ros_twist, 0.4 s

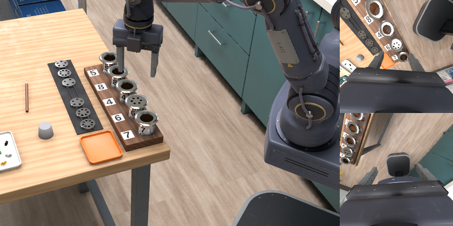R 445 9 283, 0 0 -100, 0 -100 0, 110. L 472 305 166, 0 0 -100, -96 -29 0, 70. Camera -83 1272 958, 33 -69 -64, -88 -47 6

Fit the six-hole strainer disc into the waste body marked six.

finished: true
